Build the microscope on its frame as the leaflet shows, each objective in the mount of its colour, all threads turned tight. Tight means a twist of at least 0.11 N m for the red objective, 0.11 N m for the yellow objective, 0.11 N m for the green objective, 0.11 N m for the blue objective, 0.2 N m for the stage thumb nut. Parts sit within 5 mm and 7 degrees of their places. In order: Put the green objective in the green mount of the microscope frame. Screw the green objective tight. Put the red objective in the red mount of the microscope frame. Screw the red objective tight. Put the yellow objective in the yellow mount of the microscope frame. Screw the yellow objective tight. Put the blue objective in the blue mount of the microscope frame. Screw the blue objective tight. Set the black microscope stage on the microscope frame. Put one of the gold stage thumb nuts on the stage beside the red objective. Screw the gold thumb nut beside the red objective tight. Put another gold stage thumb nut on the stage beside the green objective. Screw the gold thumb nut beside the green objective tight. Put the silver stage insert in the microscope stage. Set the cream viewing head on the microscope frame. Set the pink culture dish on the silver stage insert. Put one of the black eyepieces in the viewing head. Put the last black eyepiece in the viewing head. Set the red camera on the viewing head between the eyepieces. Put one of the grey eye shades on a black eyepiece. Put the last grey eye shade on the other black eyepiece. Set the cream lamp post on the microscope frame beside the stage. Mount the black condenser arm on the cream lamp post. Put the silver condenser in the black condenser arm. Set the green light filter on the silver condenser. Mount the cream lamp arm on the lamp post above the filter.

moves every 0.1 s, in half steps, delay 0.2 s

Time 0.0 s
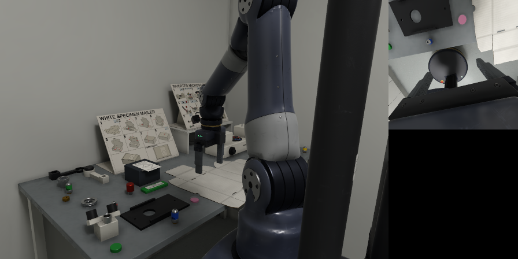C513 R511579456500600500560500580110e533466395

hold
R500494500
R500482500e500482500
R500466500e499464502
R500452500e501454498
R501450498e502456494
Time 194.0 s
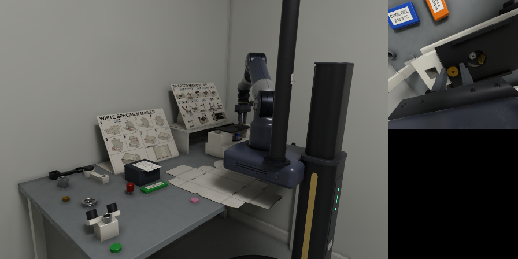C513 R573588673500600500443500418032e574492597

R500498497500388500500
R499498499500388500500
R501498499499388501500
R501498499499390501500
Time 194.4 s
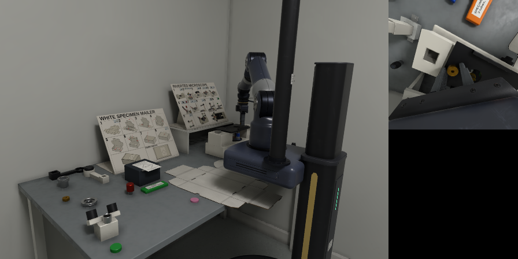C513 R574588673500600500523500403032e574491597

R501498499500390500500
R499498499500390500500
R500498497500388500500
R500498497500390500500
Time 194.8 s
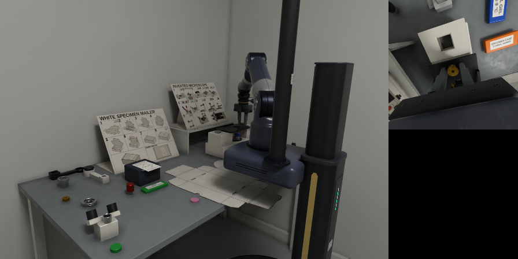C513 R574588673500600500587500451032e574492597

R501498499500390500500
R499498499500390500500
R500498497500390500500
R500498497500388500500
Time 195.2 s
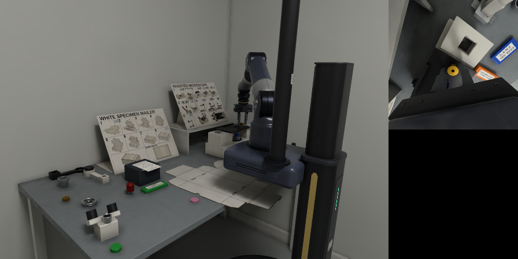C513 R574588673500600500595500531032e574491597

R501498499500388500500
R500498500500388500500
R499498499500390500500
R500498497500412500500
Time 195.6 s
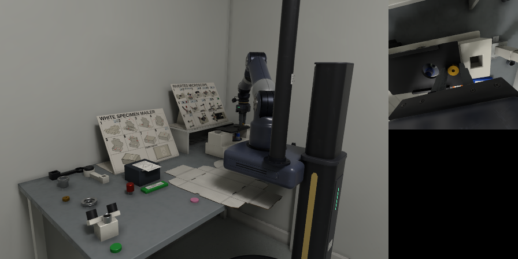C513 R574588673500600500541500591032e574491597

R500498497500458500500
hold
hold
R499498499501500499495
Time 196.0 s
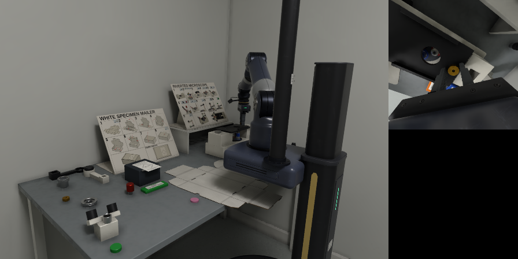C513 R574588673500600500492500600032e574491597

hold
R501498499500500500495
hold
R503498497500500500495
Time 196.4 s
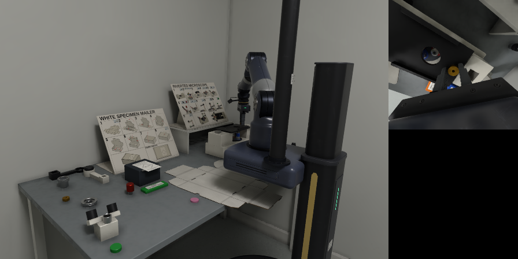C513 R573588674500600501492499600025e574491597

hold
R500498497500526500495
R500498497500570500504
R500498497500598500500
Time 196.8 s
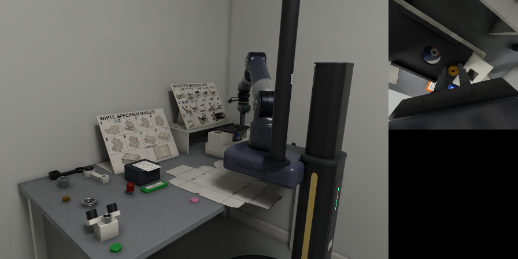C513 R574588674500600500494500600024e574491597

R500498497500610500500
R500498497500612500500
R500498497500610500500
R500498497500612500500
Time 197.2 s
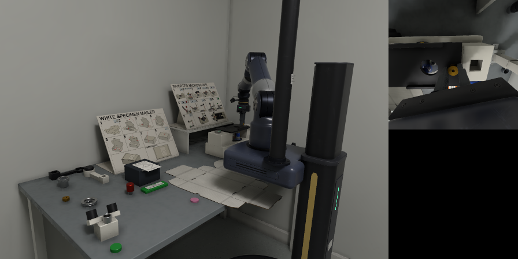C513 R574588673500600500562500578023e574491597

R500498497501614499500
R500498497501612499500
R500498497500610500500
R501498499500612500500
